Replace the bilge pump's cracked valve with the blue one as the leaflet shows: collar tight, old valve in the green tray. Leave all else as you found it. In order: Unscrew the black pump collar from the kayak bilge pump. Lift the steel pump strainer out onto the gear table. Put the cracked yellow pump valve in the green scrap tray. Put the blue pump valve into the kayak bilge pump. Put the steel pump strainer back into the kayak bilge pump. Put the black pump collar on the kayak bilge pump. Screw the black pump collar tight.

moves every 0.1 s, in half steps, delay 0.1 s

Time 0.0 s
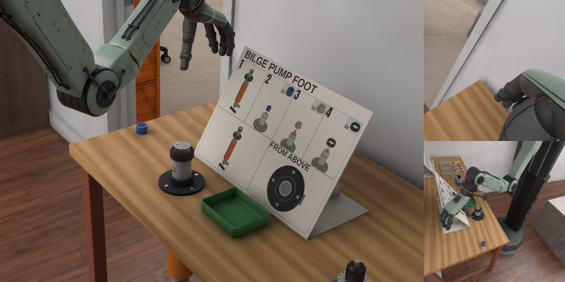C529 R492666667500600500560500580115t519487648i527625649m505626650r484626645e435646576

hold
B497500504
B491500515
B482500529
R494496499 B474499541
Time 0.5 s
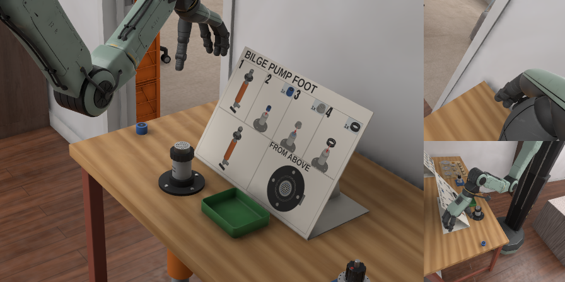C529 R481666669500600500555500583115t519487648i527625649m505626650r484626645e431646574

B468499550
R494496498 B465498554
R498500499 B465498554
B468499549
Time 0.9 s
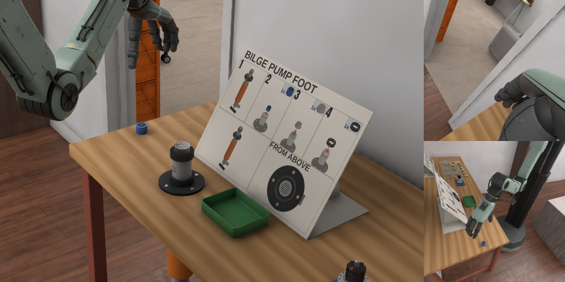C529 R449666668500600500542500591115t519487648i527625649m505626650r484626645e413646567

B473499540
R504500501 B480499531
B489500517
R506502503
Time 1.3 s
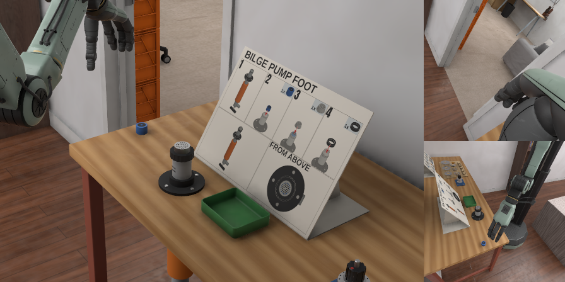C529 R430665665500600500534500594115t519487648i527625649m505626650r484626645e403646561

hold
hold
hold
hold
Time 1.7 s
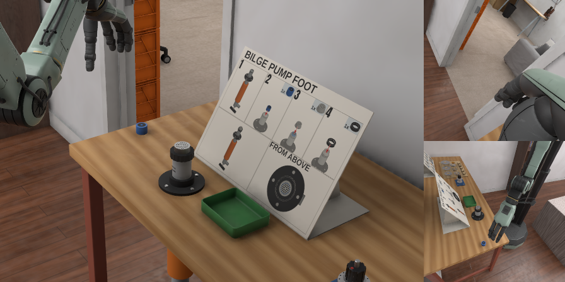C529 R431666665500600500534500594115t519487648i527625649m505626650r484626645e403646561

hold
Rr500498500
Ri502500500m501500500r500477500
Ri503500500m502500500r501439484
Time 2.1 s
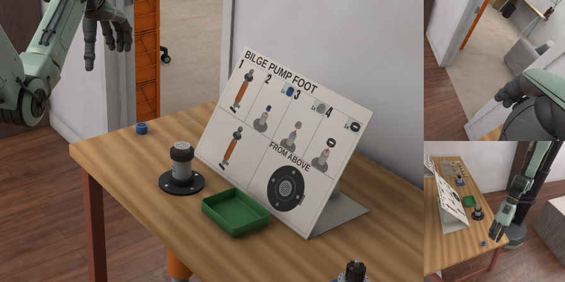C529 R431666665500600500534500594115t519487648i528625649m506626650r484609646e403646561

Rm503500500r502428448
Rr502454439
Rr502486456
Rr501498487
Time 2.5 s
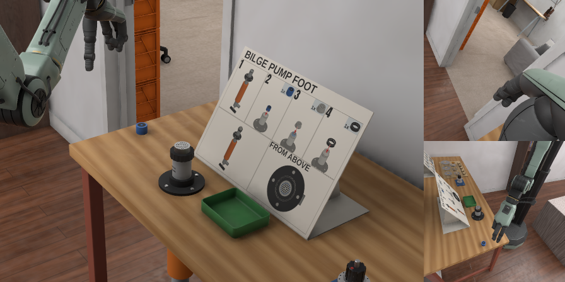C529 R430666665500600500534500594115t519487647i530625649m508626650r486548585e403646561

Rr501500495
R501500499t500502501i500496501m500498500r500501497
R511502488500506500500t500505501i500492501m500495500
R521506476500516500500t500508501i501490500m500492500
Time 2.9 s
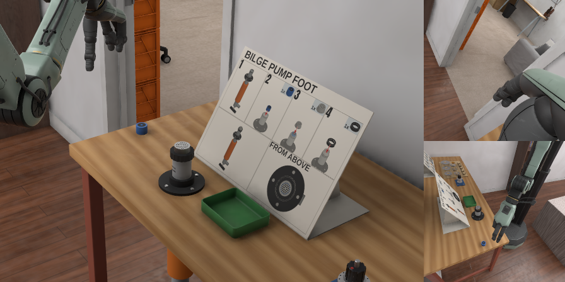C529 R432666663500600500537500593111t520490648i530618650m508622650r487549580e403646560

R533510462500524500500t500510501i501490500m500490500
R545512451500530500500t500509501i500491500m500489500
R552514445500534500500t500506500i500490500m500489500
R553516442500536500500t500504499i500489500m500490500
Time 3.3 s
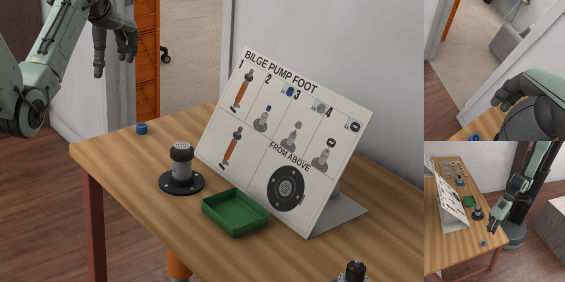C529 R441668654500600501555500583088t520501650i531607650m508610650r487549580e403650553

R553516442499538499500t500503498i500496500m500490500
R553516442499538499500t500507499i500496500m500495500
R553516442499538499500t500509500i500497500m500495500
R554514441499536499500t500501500i500499500m500499500
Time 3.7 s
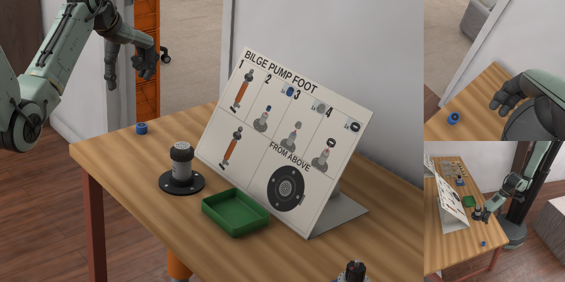C529 R452672641500600501577499564073t520508649i531600650m508601650r487549580e403653546

R554514441499536499500t500506500i500496499m500494499r500500499
R554516441499538499500t500501500i500499500m500499500r500499500
R553516442499538499500t500504500
R553514442499538499500r500500501
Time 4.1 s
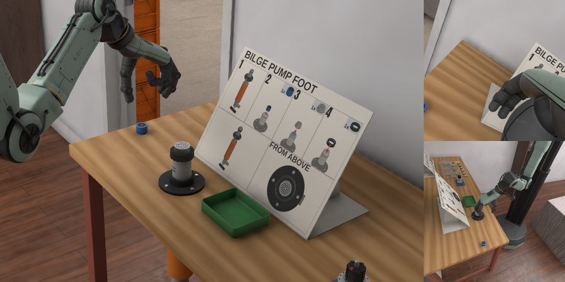C529 R466676626500600501593499537068t520512649i531598650m508598650r487548580e403654541

R553514442499536499500
R553516442499536499500t500501500
R553516442499536499500
R550514445499534499500
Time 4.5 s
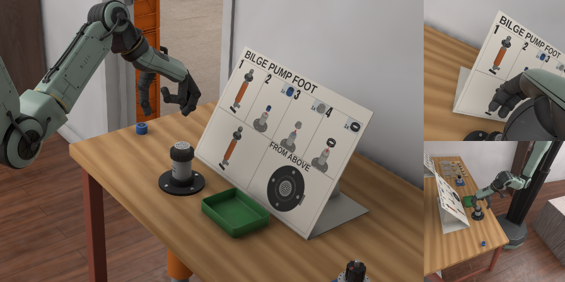C529 R477679613501600501600499510067t520513649i531598650m508599650r487548580e405655538

R542514454499530499500
R534512464499524499500
R523510474499516499500
R514510485499510499500
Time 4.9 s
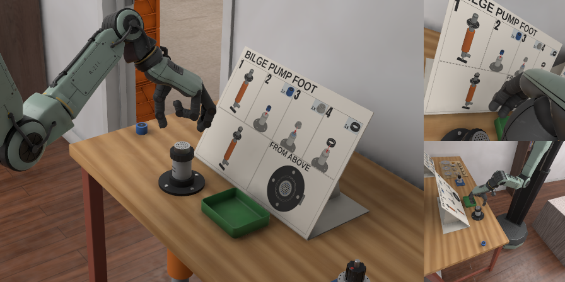C529 R484682606501600500600499494067t520513649i531598650m508599650r487548580e406655537

R505508493
R501502499
hold
hold
R496520501500508500500
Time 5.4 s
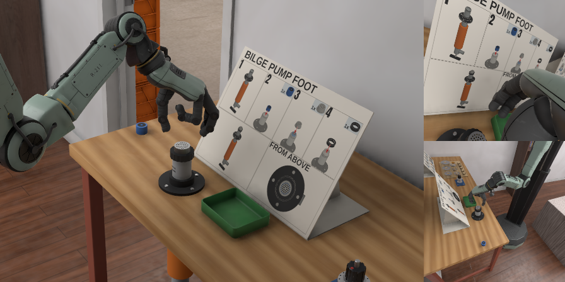C529 R484682605502600500600498493067t520513649i531598650m508599650r487548580e406655537

R490540501500514500500
R490546501500516500500
R496542501500518500500
R500538500500518500500
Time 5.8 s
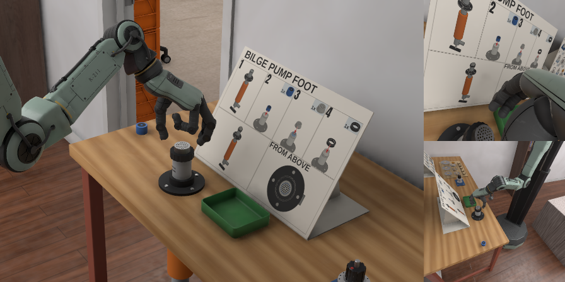C529 R483691605502600500598498480067t520513649i531598650m508599650r487548580e405655537

R500534500500518500500t500502500i500498500m500498500
R500526500500514500500t500505500i500495500m500495500
R500518500500510500500i500495500m500495500
R499510499t500504500i500495500m500495500
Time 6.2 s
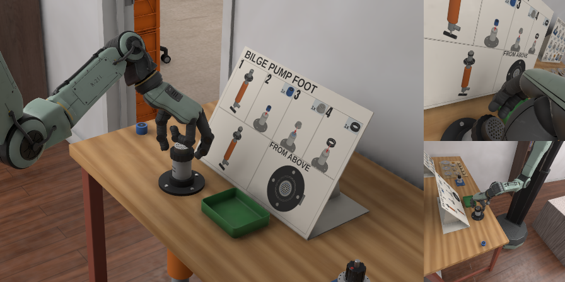C529 R483697605501600500596498471060t520516649i531595650m508595650r487548580e406655539

Rt500504500i500495500m500495500
Rt499504500i500495500m500495500
Rt499504500i500495500m500495500
Rt499500500i500499500m500499500
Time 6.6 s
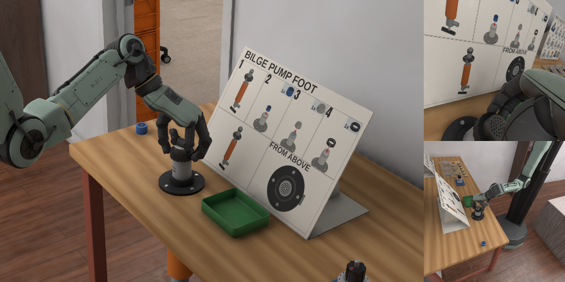C529 R483698605502600500595498469051t519520649i531589650m508590650r487548580e406655539

R499500501t501510498i499495499m500495498r500500498
Rt502521496i499491498m500491497r500500496
Rt502527494i499487497m500487496
R500498500500494500500r500500496
R500498500500484500500t502526494i498486497m499485496r500500497
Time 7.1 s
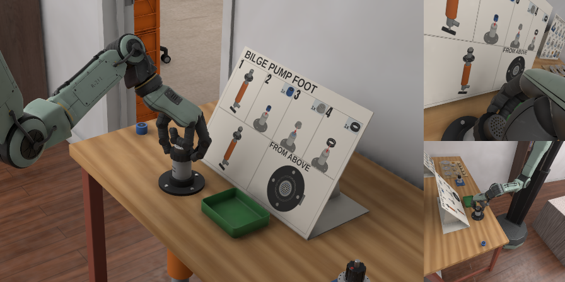C529 R483698605502600499595498470048t520522648i531588650m508589650r487548576e406655538

R500498500500464500500r500500497
R501498501500442500500t500527494m500487496r500501497
R500498503501430499500
R499498501501432499500t496527494r500501497
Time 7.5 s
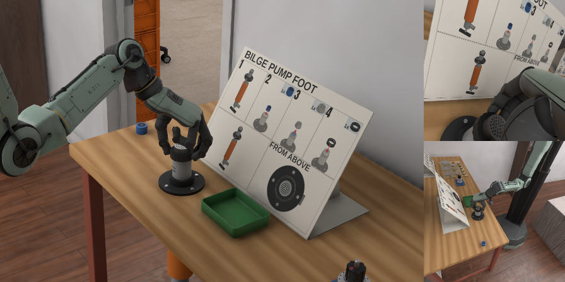C529 R483698605501600499600499502047t524522649i530588650m507588649r487549572e402657530

R499498501503436500500
R499498501501436501500r500501497
R499498499501438499500
R499498499501442499500
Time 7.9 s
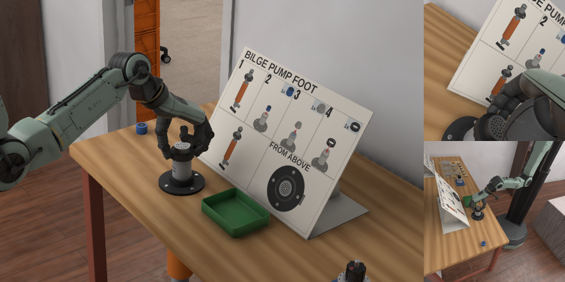C529 R482698605501600500587499549047t519522648i530588650m508589650r487550569e400658524

R500498500500442500500t502527494r500501499
R501498499500442500500
R501498499500442500500
R500498500501450501500t501516497i499492499m500492498
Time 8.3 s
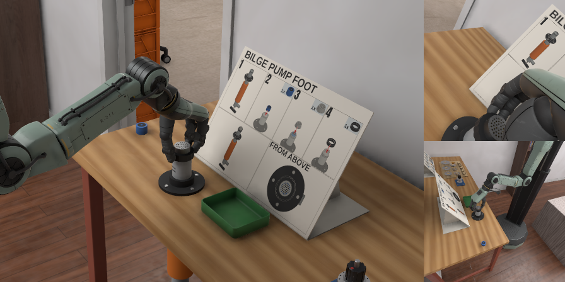C529 R482698605501600501557498582047t519522648i530588650m508589650r487551568e404658524

R500498500501468501500t500503500i500499500m500499500
R500498500500486500500t499500500i500501500m500501500
Rt499500500
Rt499500500i500501500m500501500
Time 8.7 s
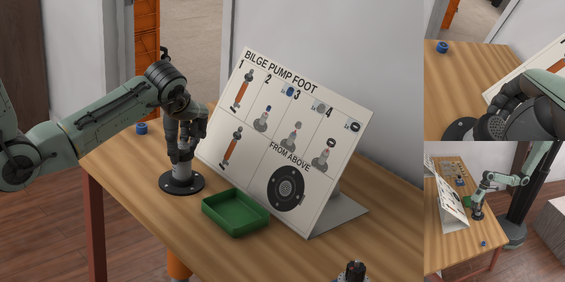C529 R482698605501600502539498592051t519519649i531589650m508590650r487551568e406657525

Ri500501500m500501500
Rt499497500i500504500m500504500
Rt500495500i500506500m500506500r500498505
Rr500497508
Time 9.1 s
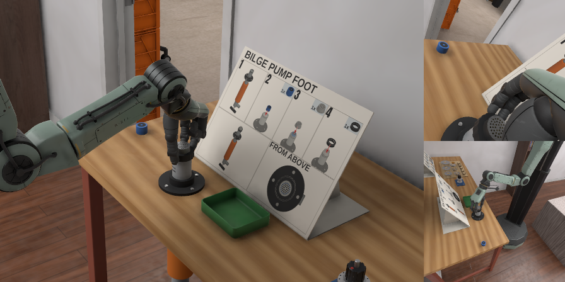C529 R482698605501600502539498592058t519517649i531593650m508594650r487551569e406657525

Rt501499500i500503500m500502500r500497508
R494502497503500500500r500499506
R482506489509504498500r500500504
R467510487513510494500
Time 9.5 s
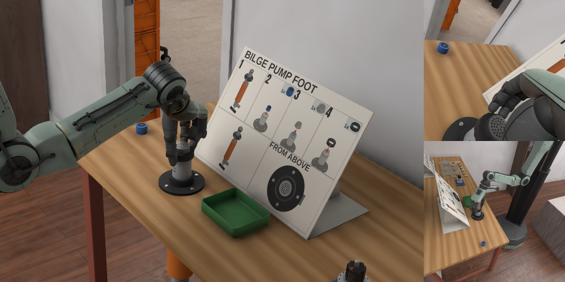C529 R481698604502600504541495591062t519516649i531596650m508596650r487548578e404658522

R451508493515514492500
R441508494515516492500r500500501
R447510483515518492500m501492499
R460508471512520492500m500489498
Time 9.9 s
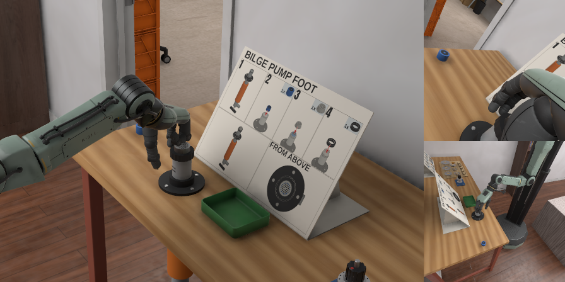C529 R471699604509598515550482585065t519516649i531596650m509604651r487548580e389660512

R477504462506520497500m499488498
R497500455501520499500m498488498
R520500453500520500500m498492499
R538502452499522501500m496497500
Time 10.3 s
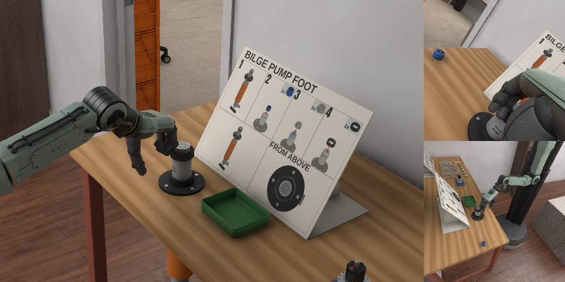C529 R469699594514598517562478576057t519516649i531596650m510586647r487548580e380659505

R552504462499522501500m498504502
R557506476499522501500m497507502
R553506496499522501500i500509501m499506501
R544506516497520500500i500513501m500505501
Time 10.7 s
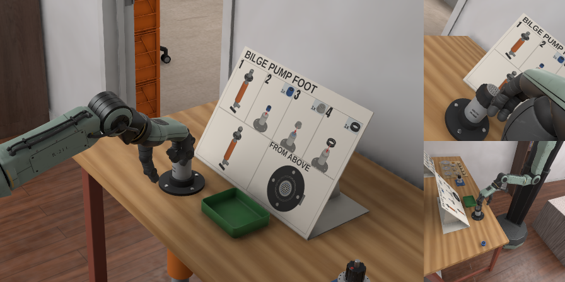C529 R479699588516598515572478565056t520516649i529586649m507594650r487548580e382659506

R534506534496520501500i501515501
R519504551497518503500i503516501m501501500
R501500561497516500500i503510500
R483500564499516499500
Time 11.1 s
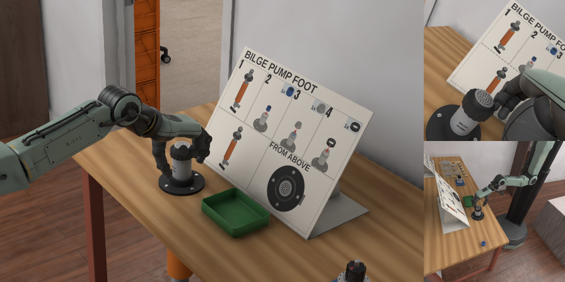C529 R482700599517598512581479555066t520516649i531605650m508596650r487548580e389660511

R467498565500518500500i502498500
R457498557500518500500i501496500
R454498544500518500500i500494500
R450498526500518500500i499494500m501491499
